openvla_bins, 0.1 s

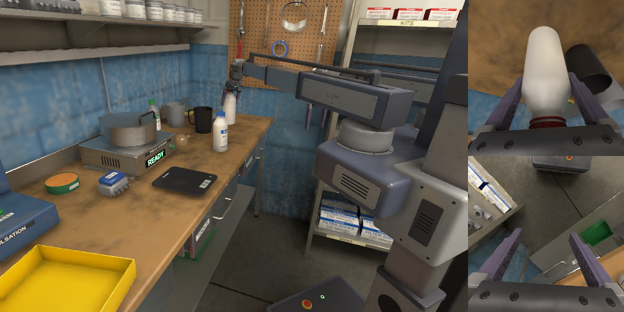R 382 -145 1258, -4 91 42, -90 15 -41, 80. L -27 -300 1494, -21 63 74, -91 14 -38, 71. Camera 558, 4 -90 -42

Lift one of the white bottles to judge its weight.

128 128 128 128 128 128 255 128 128 128 128 128 128 198
